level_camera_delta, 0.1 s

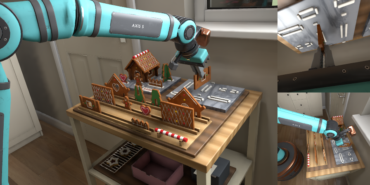R 191 373 902, 35 87 35, -71 0 70, 6. Camera 482, -5 42 90, 99 13 0

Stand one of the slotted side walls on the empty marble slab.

R516509506501491499501
